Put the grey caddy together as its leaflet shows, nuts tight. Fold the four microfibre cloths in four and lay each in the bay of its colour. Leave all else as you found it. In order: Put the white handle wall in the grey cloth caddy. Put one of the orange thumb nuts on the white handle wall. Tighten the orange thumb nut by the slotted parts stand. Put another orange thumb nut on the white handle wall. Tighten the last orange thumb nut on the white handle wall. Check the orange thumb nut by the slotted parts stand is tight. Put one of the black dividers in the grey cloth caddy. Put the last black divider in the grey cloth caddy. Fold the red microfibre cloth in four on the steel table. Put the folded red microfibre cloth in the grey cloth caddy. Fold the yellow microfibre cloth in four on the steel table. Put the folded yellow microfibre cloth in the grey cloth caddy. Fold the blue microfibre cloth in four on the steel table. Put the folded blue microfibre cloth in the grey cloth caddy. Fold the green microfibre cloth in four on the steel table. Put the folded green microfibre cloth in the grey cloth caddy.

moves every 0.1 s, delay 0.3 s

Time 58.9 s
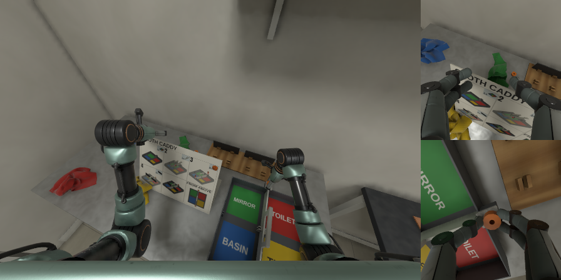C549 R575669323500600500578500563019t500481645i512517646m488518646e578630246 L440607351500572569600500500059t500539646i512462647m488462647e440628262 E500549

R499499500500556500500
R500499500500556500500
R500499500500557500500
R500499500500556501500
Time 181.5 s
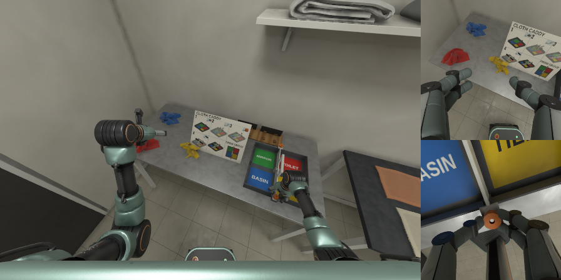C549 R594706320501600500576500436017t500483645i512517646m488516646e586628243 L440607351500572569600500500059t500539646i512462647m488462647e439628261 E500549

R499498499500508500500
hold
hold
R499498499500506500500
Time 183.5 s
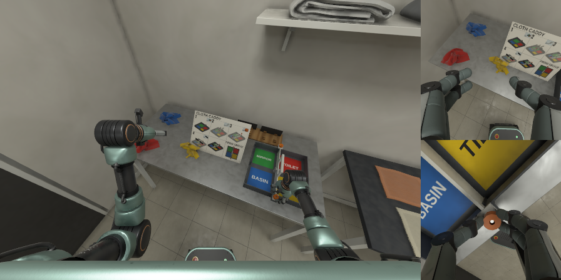C549 R594706321501600500544500410021t500480645i512517646m488520647e586628243 L440607351500572569600500500059t500539646i512462647m488462647e439628261 E500549

Rt500495500i500509500
Rm500503500
Rt500499500i500502500
hold
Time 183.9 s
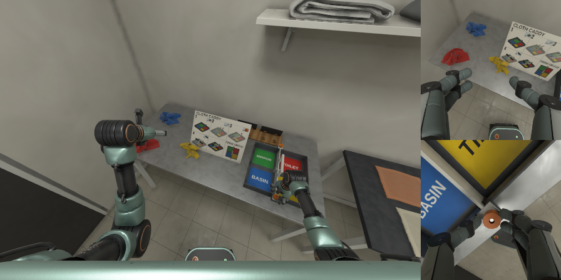C549 R594706320500600500543500410033t500474645i512524646m488525647e586628243 L440607351500572569600500500059t500539646i512462647m488462647e440628262 E500549

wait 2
R500499499500493500500t500502500i500497500m500498500
R500499499500486500500t500505499i500496499m500496499
R500499499500482500500t500501500i500498500m500498500
R499499499500482500500t500507498i500495499m500494499
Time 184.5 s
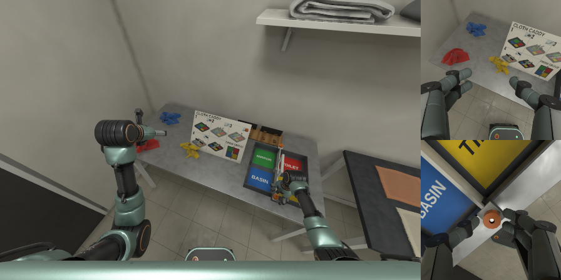C549 R594706320500600500543500410036t500473645i512526646m488526647e586628243 L440607351500572569600500500059t500539646i512462647m488462647e439628262 E500549

R499499499500482500500t500499501i500500501m500501501
R499499499500482500500
R499499499500482500500m500503500
R499499499500482500500t500498500i500501500
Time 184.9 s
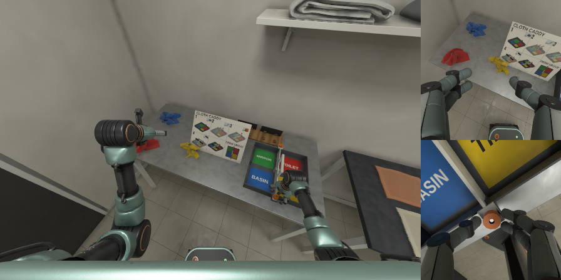C549 R594706320500600500565500424027t500478644i512522646m488522646e586628243 L440607351500572569600500500059t500539646i512462647m488462647e439628262 E500549

R500499499500482500500
R500499499500482500500
R500499499500482500500
R499499499500483500500
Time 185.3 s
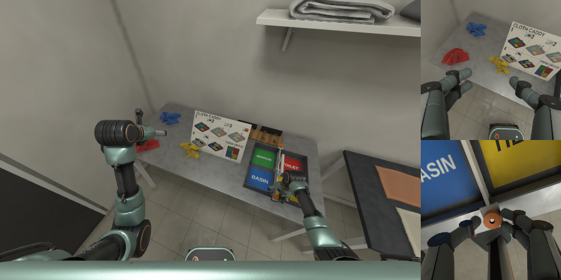C549 R594706320500600500582500443031t500475646i512523647m488524646e586628244 L440607351500572569600500500059t500539646i512462647m488462647e440628262 E500549

R499499499500483500500
R499499499500483500500
R500499499500489500500
hold
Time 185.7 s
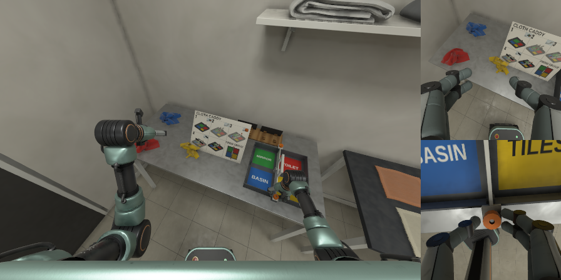C549 R594706320500600500594500465032t500475645i512524647m488524646e586628244 L440607351500572569600500500059t500539646i512462647m488462647e439628262 E500549

hold
hold
hold
Rt500504500i500496500m500497500
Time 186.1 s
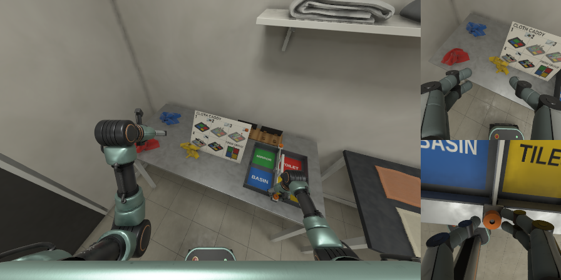C549 R594706320500600500597500477032t500475645i512524647m488524646e586628244 L440607351500572569600500500059t500539646i512462647m488462647e439628262 E500549

Rt500505500i500495500m500496500
Ri500495500m500496500
Rt500505500i500500499m500496500
Rt500505500i500500499m500496500
Rt500499500m500496500
Rt500501500m500501500
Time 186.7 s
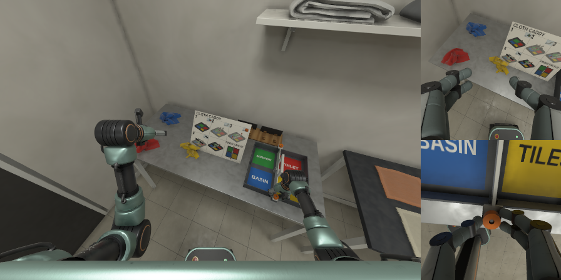C549 R594706320500600500597500477024t500480645i512522647m488520646e586628244 L440607351500572569600500500059t500539646i512462647m488462647e439628262 E500549

Rt500511495i500492498m500492497
Rt500523490i500484495m500484494
Rt500519492i500486496m500485495
Rt500519492m500486495
Rt500520491i500487495m500485494
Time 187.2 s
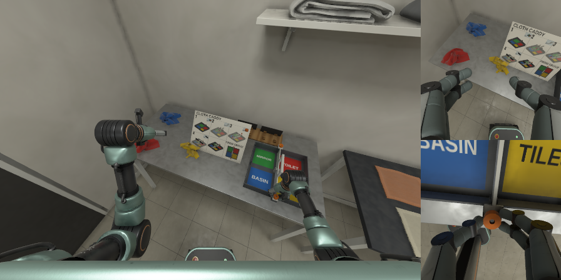C549 R594706320500600500597500477020t500482645i512519646m488518646e586628244 L440607351500572569600500500059t500539646i512462647m488462647e440628262 E500549

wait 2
R500499499500506500500
R500499499500513500500
R500498499500517500500t500521490i500486495m500484494
R500498499500518500500t500524488i500484494m500482493
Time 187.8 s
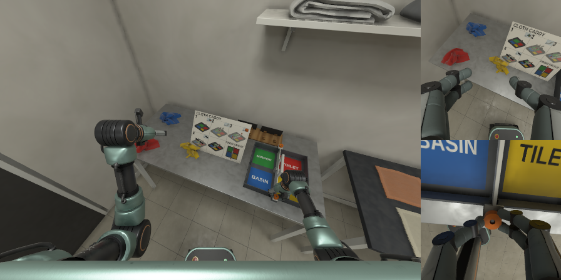C549 R594706320500600500597500475017t500483645i512518645m488517646e586628244 L440607351500572569600500500059t500539646i512462647m488462647e440628262 E500549

R500499499500518500500t500526486i500482492m500479491
R500499499501517500500t500528485i500480492
R500498499501511500500
R500498499500506500500
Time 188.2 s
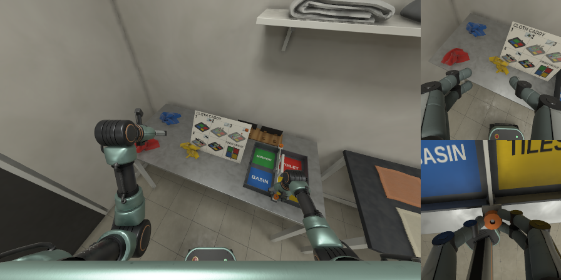C549 R594706320500600499589500455018t500483645i512518645m488517646e586628244 L440607351500572569600500500059t500539646i512462647m488462647e439628261 E500549

hold
hold
R500499499500507500500
R500499499500513500500
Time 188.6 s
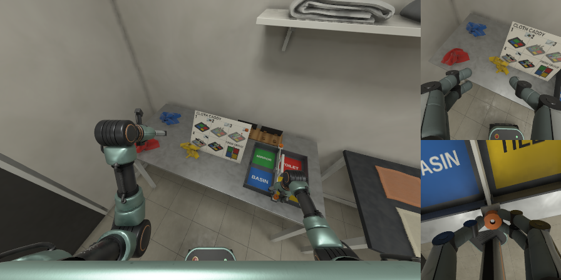C549 R594706320500600500584500445018t500483645i512518645m488517646e586628244 L440607351500572569600500500059t500539646i512462647m488462647e440628261 E500549

R500498499500517500500
R500499499500516500500
R501499500501510500500
R502498500501505499500
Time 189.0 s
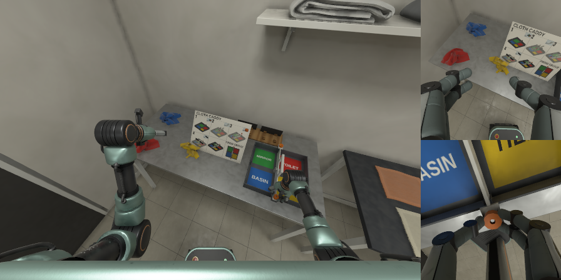C549 R594706320500600499576500435018t500483645i512519646m488517646e586628244 L440607351500572569600500500059t500539646i512462647m488462647e440628262 E500549

Ri500478491m500482493
hold
Rt500521490i500483493m500487495
Rt500507497i500494498m500496498
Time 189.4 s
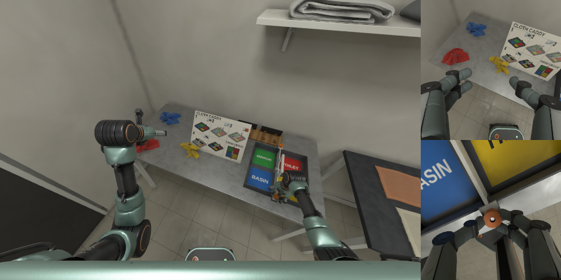C549 R594706320501600500570499429016t500484644i512519646m488514645e586628244 L440607351500572569600500500059t500539646i512462647m488462647e440628262 E500549

Rt500499500i500501500m500501500
Rt500498500i500502500m500502500
R501499501t500497500i500503500m500503500
R501499501t500497500i500504500m500504500
Rt500492500i500507500m500510500
Ri500505500m500511501
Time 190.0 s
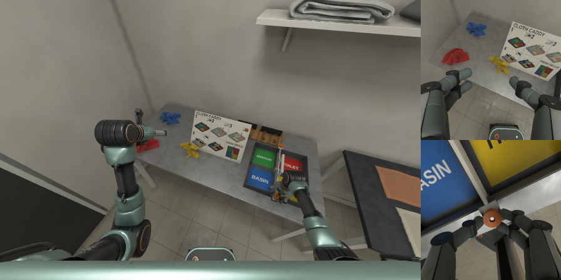C549 R594706320501600500569499428022t500480645i512522646m488517645e586628244 L440607351500572569600500500059t500539646i512462647m488462647e440628262 E500549

Ri500502500
Rm500503501
hold
hold
